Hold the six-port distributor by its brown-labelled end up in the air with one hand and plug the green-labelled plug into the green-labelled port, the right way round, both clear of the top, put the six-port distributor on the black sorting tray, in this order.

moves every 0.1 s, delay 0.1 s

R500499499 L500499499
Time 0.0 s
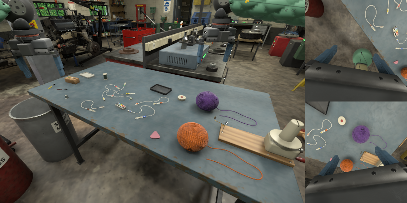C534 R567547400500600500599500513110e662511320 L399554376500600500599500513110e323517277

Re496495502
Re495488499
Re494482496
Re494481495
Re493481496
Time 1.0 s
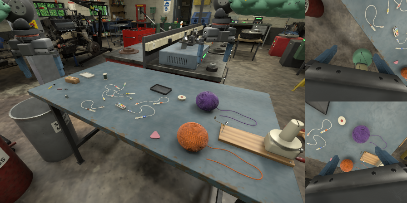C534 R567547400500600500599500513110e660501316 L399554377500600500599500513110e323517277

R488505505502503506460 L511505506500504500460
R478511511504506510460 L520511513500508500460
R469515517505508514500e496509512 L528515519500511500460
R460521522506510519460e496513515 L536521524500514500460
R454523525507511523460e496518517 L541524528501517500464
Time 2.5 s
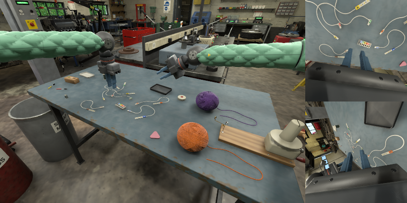C534 R509577432423556532553583481024e652527338 L451586414500600499582500443024e358522325

R490502504501501506500 L536528524501515500500
L527530519501511499500
L516528512501507499500
R499498498 L507523505
L502518501501501500500
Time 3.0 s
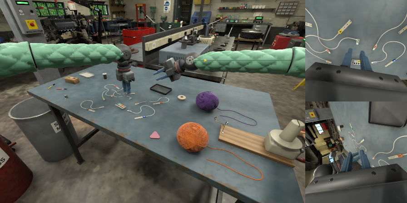C534 R506579434420550533546587481024e650532340 L465599424500600500569500428024e372530338

L501512500e505509505
L500506499e505504504
hold
hold
hold
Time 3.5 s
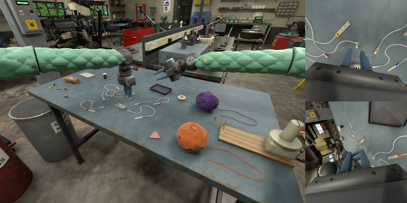C534 R506579434420550533546587481024e650532340 L466605424500600500568501427024e373533339

hold
R498498498
R497497498 L497498498
hold
R498498498
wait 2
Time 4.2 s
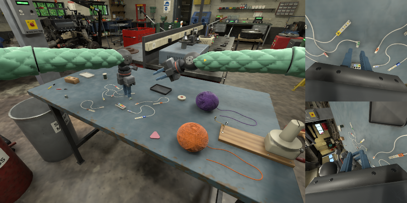C534 R505578433420550533546587481024e650532341 L465605424500600501568501427024e373533339

L500502499
L500505498500501500500
L500509498
L500512499
L500513499499501499500
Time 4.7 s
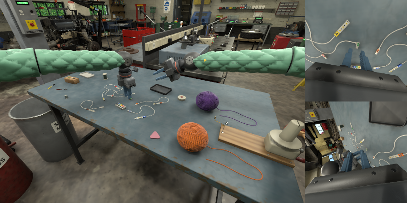C534 R505578433420550533546587481024e650532341 L466608424500600500568500426024e373534339

L500511499
L499507499500500500500
L499504499
hold
hold
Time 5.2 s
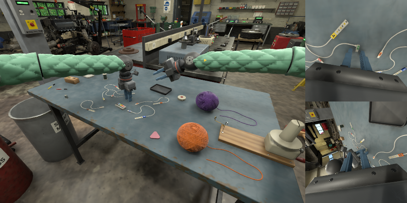C534 R505579433420550533546587481024e650532341 L466613424500600500567500426024e373537340

L500499499500500500476
hold
hold
hold
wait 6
L500495499
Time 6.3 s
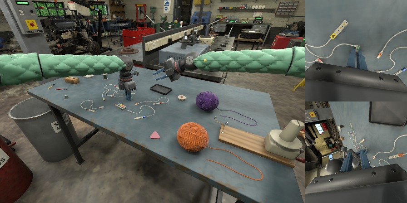C534 R505579433420550533546587481024e650532341 L466613424500600500567500426007e373537340

L500491499e505496502
L501485500500501499500
R499499499 L503480501499503497500
R496501500 L509476506498507492500
R493503501 L516474511496511486500
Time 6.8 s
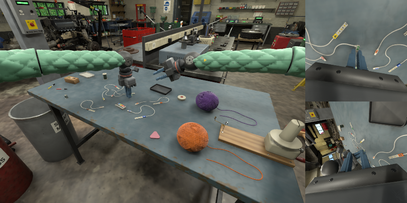C534 R505578434420550533546587481024e650532341 L467606425503600499565497424007e374534340

R487507504 L524475517495516480500
R482511507 L528477521495519476500e517530514
R477514508 L528479521497519475500e520530515
R477514507 L525482517498516478500
R482510505 L518487511499512484500
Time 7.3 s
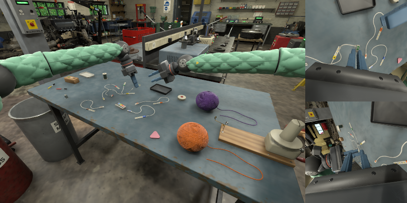C534 R498583437420550533546587481024e644532346 L480594434536592486535472410007e378543344

R489505503e487503511 L512491507500508489500
R495502500 L506495503
L501497500500501498500
hold
R499498499
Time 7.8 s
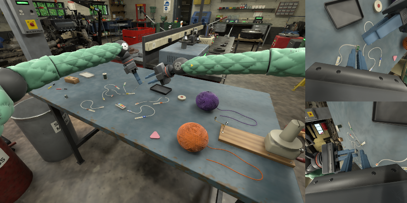C534 R494587438420550533546587481024e639532349 L484592437546587481522468408007e383550347

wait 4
R500498499
hold
hold
hold
R497500499500500500496
R495501500
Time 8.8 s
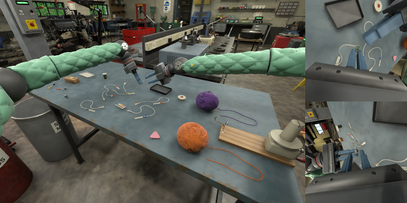C534 R494586438420550533546587481024e640532349 L484592437546587481522468408007e383550347

R491503502499500499500
R489504503499500498500
R487505502
R489505502
R493503501
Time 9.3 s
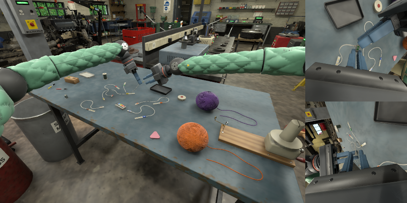C534 R490589440421552532548586480020e635532352 L484592437546587481522468408007e383550347

R495501500
R497500499
hold
hold
R499499499500500500480
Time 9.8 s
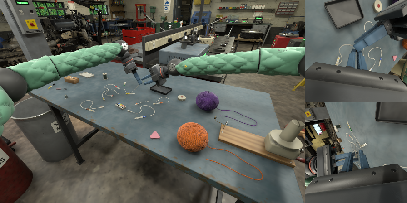C534 R488590441421552532548586480020e633532353 L484592437546587481522468408007e383550347

hold
hold
hold
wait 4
L500499499500500500515
hold
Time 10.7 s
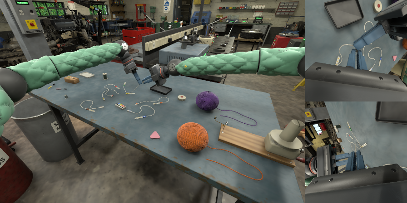C534 R488590441421551532547586480005e633532353 L484592437546587481522468408007e383550347

hold
hold
L497498499
L494496498
L490493498501500500500
L486491496502501501500
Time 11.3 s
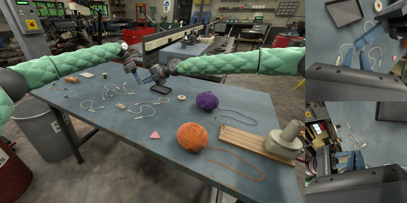C534 R488590441421552532547586480005e633532353 L484592437546587481522468408022e382550346

L483492492505504504520
L483494485509508508500
L486497479513511512500e487484491
L489501474517515515500e488479491
L492505471518518519500e492477492
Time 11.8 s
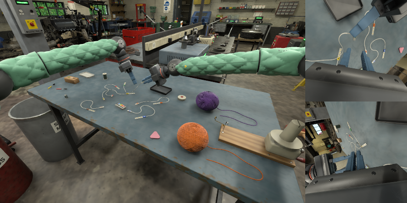C534 R488590441421552532547586480005e634532353 L477589433538592486517478404032e375544342

L493506469518520522500e495477493
L494506468517520523500e498476494
L494507469515520524500e502476496
L493506470513519524500e507476498
L494506468511519526500e512474500
